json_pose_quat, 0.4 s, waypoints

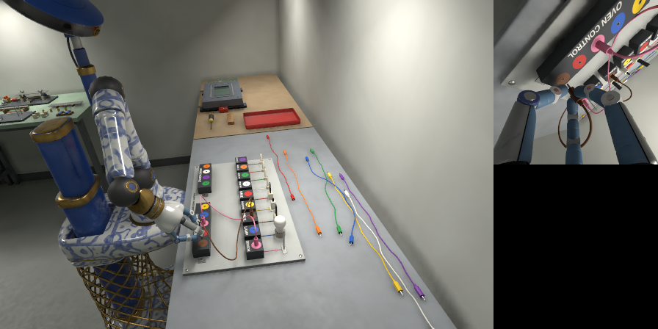R 287 -283 96, 61 16 -78, 73 27 63, 14, tips 0 -22 147, 11 0 144, -11 0 144. Base. Camera 412 -934 702, 4 85 -52, 99 -9 -7
{"arm": {"position": [0.287, -0.283, 0.096], "rotation": [0.216, 0.546, 0.768, 0.255], "gripper": 0.014, "thumb": [0.000, -0.022, 0.147], "index": [0.011, 0.000, 0.144], "middle": [-0.011, 0.000, 0.144]}, "base": [0.000, 0.000, 0.000]}

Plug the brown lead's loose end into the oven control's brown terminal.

{"arm": {"position": [0.285, -0.285, 0.092], "gripper": 0.012, "thumb": [0.000, -0.023, 0.147], "index": [-0.009, -0.002, 0.133], "middle": [0.009, -0.003, 0.132]}}
